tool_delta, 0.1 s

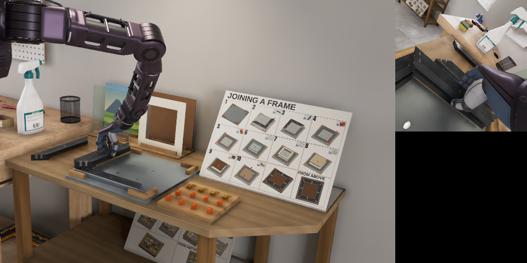R -268 543 1469, -1 100 -1, -88 -1 48, 31, tips 12 17 104, 17 61 106, 3 61 105, -11 61 102, -23 57 92. Base. Camera 585, 2 29 96, 100 -6 0

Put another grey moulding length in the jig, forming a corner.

R500499504500500500485t500522494i499487497m500494499r500497499l500500500 B500500500
